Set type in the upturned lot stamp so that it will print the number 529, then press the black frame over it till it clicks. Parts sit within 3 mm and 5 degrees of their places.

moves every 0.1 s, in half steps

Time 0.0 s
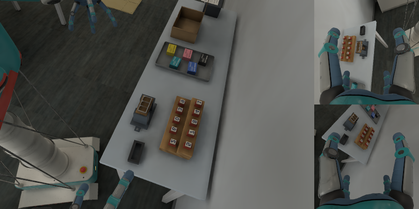C558 R492593254537561570591493458126t500427623i572500623m500572623r428500623e423609195 L455608393523564426406494466126t500573623i573500623m500427623r427500623e396621460

R498498501 L498498501t500502499i498500500m500502500r502500500
Lt500514492i493500501m500507501r507500501
Lt500524483i476500505m500524505r524500505
Lt500522484i474500505m500526505r526500505
Li474500503m500526503r526500503
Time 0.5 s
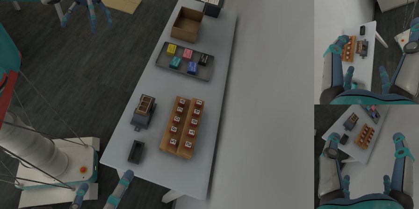C558 R492593254537561570591493458126t500427623i572500623m500572623r428500623e423609195 L455608393523564426406494466126t500596608i551500628m500449628r449500628e396621460

Lt500504496i479500500m500526500r521500500
Li485500498m500525497r515500498
Li489500497m500525495r511500497
Li491500497m500524493r509500497
Li493500497m500522490r507500497
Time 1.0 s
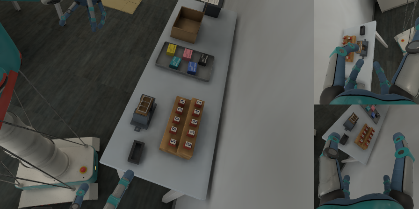C558 R492593254537561570591493458126t500427623i572500623m500572623r428500623e423609195 L455608393523564426406494466102t500598606i531500625m500482624r469500625e396621460

Lm500521488
Lm500520487
Lm500518485
Lm500516484
Lm500512485
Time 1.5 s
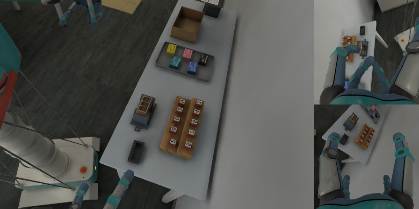C558 R492593254537561570591493458126t500427623i572500623m500572623r428500623e423609195 L455608393523564426406494466071t500598606i527500623m500513602r473500623e396621460

L499496498m500507488
L497494499m500504490
Lm500501492
Lm500500492
Lm500500493
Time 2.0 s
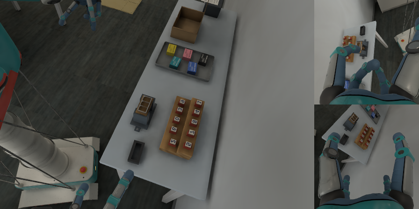C558 R492593254537561570591493458126t500427623i572500623m500572623r428500623e423609195 L455608393523564426406494466066t500598606i527500623m500518586r473500623e396621460

Lm500499493
Lm500499493 B500500499
B503500491
B507500478
R501498497 B511499462
R500498496 L503498497 B515498449
